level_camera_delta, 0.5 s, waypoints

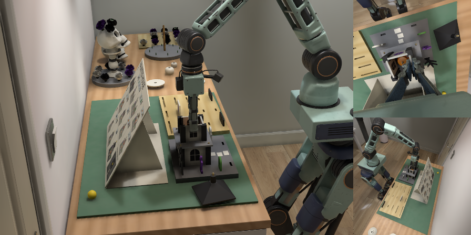R 26 756 1514, 0 100 0, 11 0 -99, 5. Base. Camera 918, -2 43 90, 100 4 0

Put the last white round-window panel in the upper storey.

R500507500499500501513 B500500500
